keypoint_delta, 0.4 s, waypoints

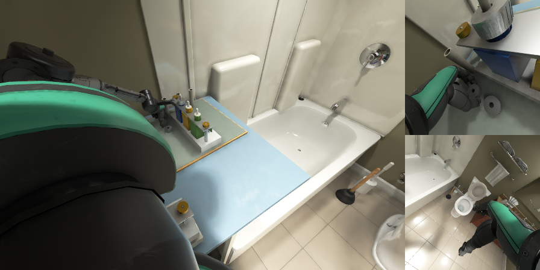R 584 43 -138, 0 100 0, 76 0 65, 96, tips 15 -12 123, 21 106 124, 4 106 125, -13 107 122, -28 104 102. L -217 527 660, -1 100 0, 8 0 -100, 32, tips 15 -22 124, 24 -69 126, 6 -70 125, -10 -40 66, -22 -39 60. Base. Head 50 42. Camera 555, -2 69 73, 100 2 0

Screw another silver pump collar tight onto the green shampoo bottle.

R500500500 L500500500499500517501500483t501491498i499505499m500504499r500500498l501500498 B500500500 E499499
